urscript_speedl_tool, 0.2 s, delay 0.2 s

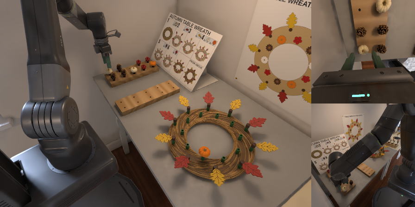R -280 518 899, 0 100 0, 51 0 -86, 49. Base. Camera 618, -2 67 74, 100 3 0

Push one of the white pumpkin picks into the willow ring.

speedl(in_tool([-0.003, 0.000, 0.100, 0.00, 0.00, 0.00]), a=5)
rq_move(140)
set_base([0.000, 0.000, 0.00])
